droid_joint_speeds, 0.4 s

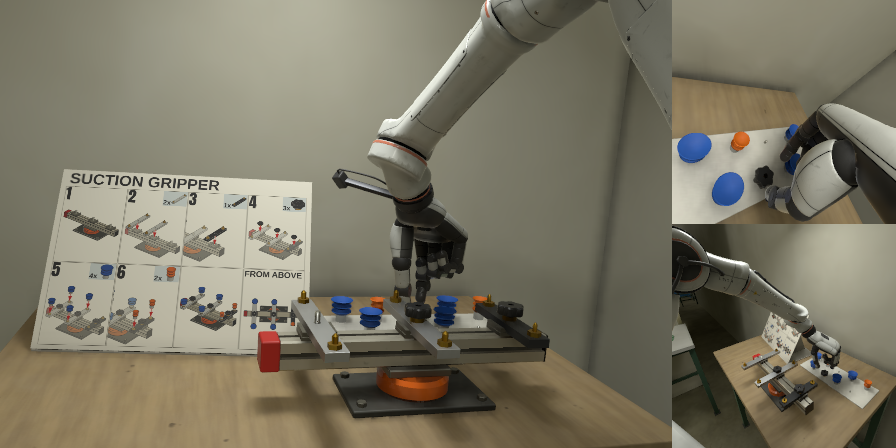R joints 12 31 95 -61 50 76, 684 -238 78, -1 0 -100, 35 -94 0, 25, tips 21 34 177, 21 99 178, 9 62 105, -14 57 94, -30 56 85. Torso joints 535. Base. Camera -34 497 363, 78 -60 -16, -60 -80 6

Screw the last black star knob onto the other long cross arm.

[-0.01, 0.09, -0.04, -0.03, -0.04, 0.08, 0.81, 0.000, 0.000, 0.000, 0.000, 0.000, 0.000, 0.000, 0.000, 0.000, 0.000, 0.000, 0.000, 0.000, 0.000, 0.000, 0.000, 0.000, 0.000, 0.000]
